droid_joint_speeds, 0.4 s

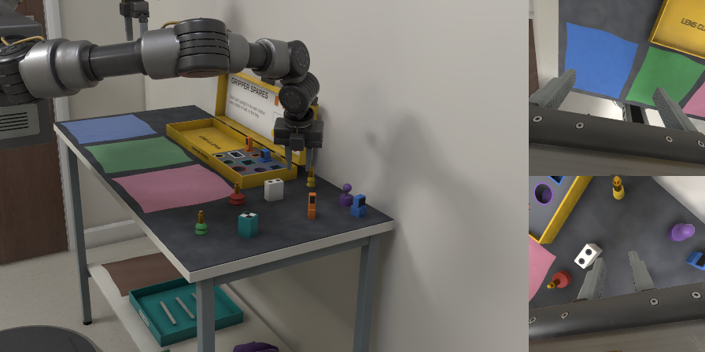R joints 109 48 -124 74 -54 25 73, 636 -431 903, 22 26 -94, 75 -66 -1, 34. L joints 139 30 -134 91 -74 40 140, 541 329 1093, 0 0 -100, 0 -100 0, 110. Torso joints 662. Base. Camera -215 -1605 1436, 50 78 -36, 85 -53 2

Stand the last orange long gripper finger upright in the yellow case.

[-0.06, 0.02, -0.11, -0.57, -0.21, 0.45, -0.96, 0.69, 0.00, 0.00, 0.00, 0.00, 0.00, 0.00, 0.00, 0.00, 0.000, 0.000, 0.000, 0.000]
